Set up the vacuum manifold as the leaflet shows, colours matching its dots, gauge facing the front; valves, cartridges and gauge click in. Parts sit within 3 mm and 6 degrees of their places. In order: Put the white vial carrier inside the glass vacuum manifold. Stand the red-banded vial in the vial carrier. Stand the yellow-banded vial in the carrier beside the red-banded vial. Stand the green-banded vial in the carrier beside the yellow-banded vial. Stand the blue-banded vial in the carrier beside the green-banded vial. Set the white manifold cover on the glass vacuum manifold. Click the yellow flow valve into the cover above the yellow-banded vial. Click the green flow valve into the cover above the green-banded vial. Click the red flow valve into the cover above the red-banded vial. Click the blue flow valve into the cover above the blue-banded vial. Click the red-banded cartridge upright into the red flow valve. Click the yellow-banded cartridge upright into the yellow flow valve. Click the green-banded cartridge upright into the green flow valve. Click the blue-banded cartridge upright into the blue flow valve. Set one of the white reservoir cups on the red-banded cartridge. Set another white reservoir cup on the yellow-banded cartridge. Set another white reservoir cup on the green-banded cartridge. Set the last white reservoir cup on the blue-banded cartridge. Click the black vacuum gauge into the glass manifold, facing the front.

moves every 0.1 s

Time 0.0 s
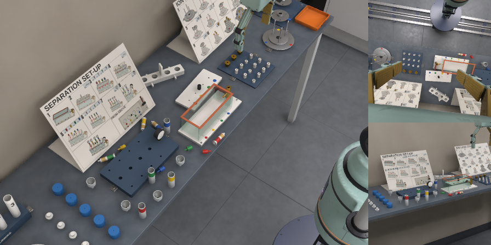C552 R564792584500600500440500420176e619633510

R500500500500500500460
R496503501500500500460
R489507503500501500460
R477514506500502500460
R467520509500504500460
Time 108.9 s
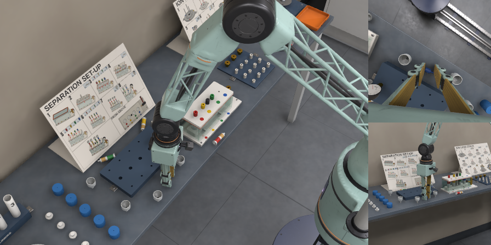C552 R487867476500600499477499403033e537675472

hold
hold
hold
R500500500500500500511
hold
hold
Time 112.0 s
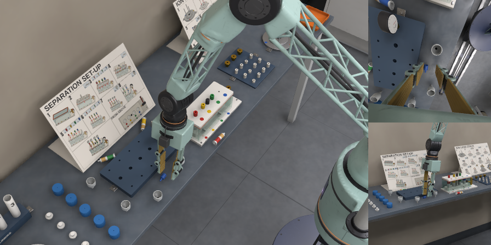C552 R487861481492598485587499450044e542671484

hold
R500500500
R499500500500500500481
R496500502
R493500504500499500500
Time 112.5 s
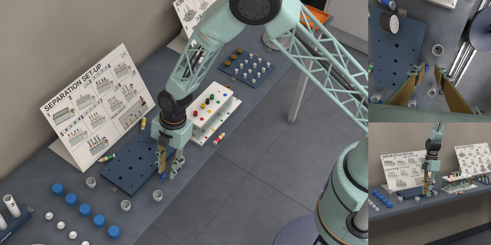C552 R486861481492599485587499450028e542671484

R493499504
R494499503
R497500501501500501500
hold
R500500500
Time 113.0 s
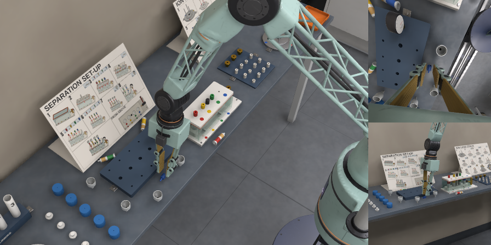C552 R484861482491599485587500451025e542672484

hold
hold
R500501500
R500506499
R499512499
R499514499
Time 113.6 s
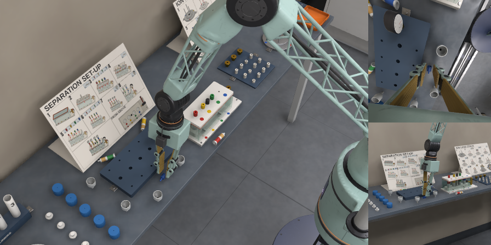C552 R484863482492599485587500451025e540673484

R499511499
R500506499
hold
hold
hold
R500500500500501500475
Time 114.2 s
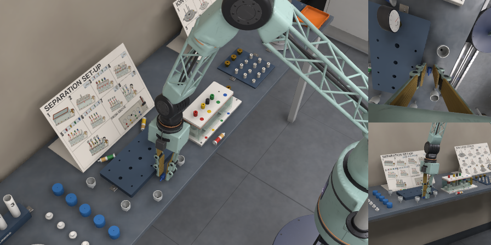C552 R483867482491599485587500451025e538675485

hold
hold
hold
hold
hold
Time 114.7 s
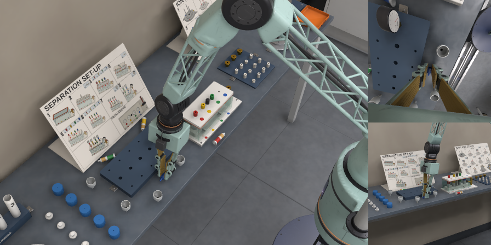C552 R484866482491599486587500450015e538675484

R500499501
R500492501
R500482500499500499500
R502472500499503497500
R505465501498506494500
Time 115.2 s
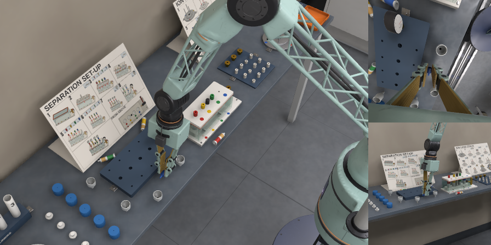C552 R484862482492599485587500450015e542671484

R514460504496511489500
R524459507495515484500
R532461510493519480500
R535462511492521478500
R535467515492522476500
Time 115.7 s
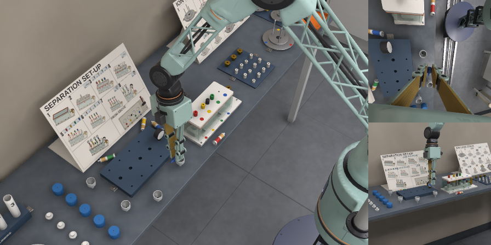C552 R496839485511596476565474428015e553662488

R533472519492522475500
R532479523491522475500
R531484527491522476500
R528489529491522476500
R526492531491523476500
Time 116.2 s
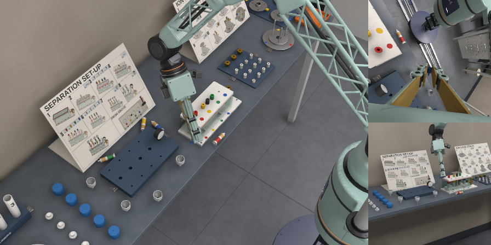C552 R512828497532583454517447417015e553667506

R525494532491523475500
R524496533491522476500
R523498534491522476500
R522500535491523476500
R521501535492523477500
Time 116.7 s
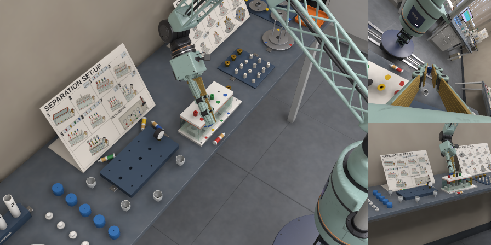C552 R524826514537559428460440430015e553683533

R520502536492523477500
R520502537492523477500
R519503539491523478500
R517504540491523478500
R515506543492522478500
